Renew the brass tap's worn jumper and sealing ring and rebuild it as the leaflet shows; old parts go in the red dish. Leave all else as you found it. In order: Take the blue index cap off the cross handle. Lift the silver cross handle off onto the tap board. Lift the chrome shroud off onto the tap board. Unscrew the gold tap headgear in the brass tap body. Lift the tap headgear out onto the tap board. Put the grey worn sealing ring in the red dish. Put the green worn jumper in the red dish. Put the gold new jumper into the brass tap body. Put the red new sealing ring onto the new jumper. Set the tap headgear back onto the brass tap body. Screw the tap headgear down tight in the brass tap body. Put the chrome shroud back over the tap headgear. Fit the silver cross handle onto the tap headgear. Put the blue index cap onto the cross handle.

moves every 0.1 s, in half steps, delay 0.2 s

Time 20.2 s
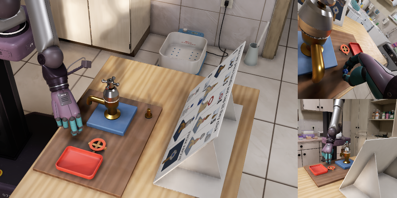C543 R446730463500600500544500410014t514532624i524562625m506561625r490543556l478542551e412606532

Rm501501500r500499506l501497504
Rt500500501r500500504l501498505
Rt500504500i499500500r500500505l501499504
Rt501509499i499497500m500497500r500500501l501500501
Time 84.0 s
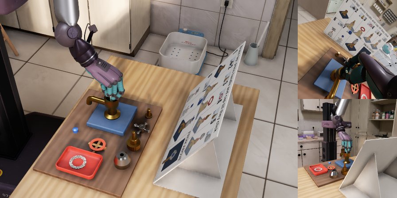C543 R476706477500600500595500469006t515536625i524557626m506557625r490540566l479539559e441582532

Rt501508497i499497498m500498498r500500499l500500499
Rt501514496i499496498m499498498r500500497l501500497
R497498500t501514496i498494498m499496498
R497484500m499495498r500500497l501501497
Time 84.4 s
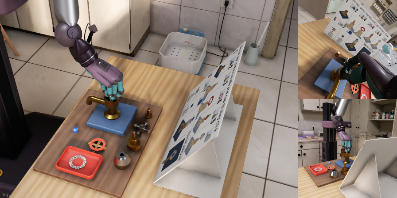C543 R476706477500600500595500469005t515536625i524556626m507556625r490540566l478539559e441582532

R499466499t501511497r500500497l501501497
R497436494i499493497m500494497
R495412485r500500497l500500498
R487412455
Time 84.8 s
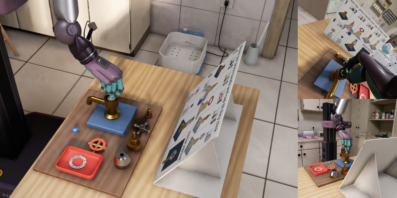C543 R475703477500600500595500469002t515539624i524556626m505556625r490540562l479540555e440581533

R480432424i498494498r500501497l500500498
R472474395
R468512384
R468546384r499501499l500501499
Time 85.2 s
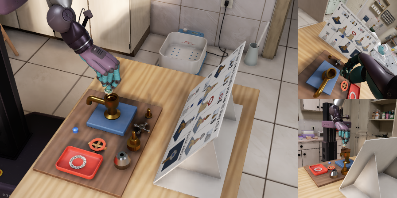C543 R473688469500600500595500469002t515538624i524555625m506556625r491540558l479540553e434573533

R470564388
R470576394
R472582398r500501499l500501499
R474588405
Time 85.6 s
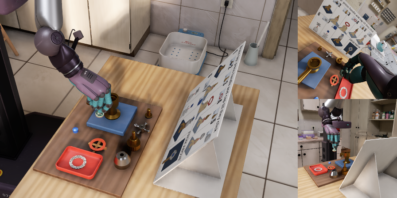C543 R468696448500600500595500469002t515538624i524555625m506556625r490541557l479541552e435583520

R475594412
R480596430
R484594450
R492576473
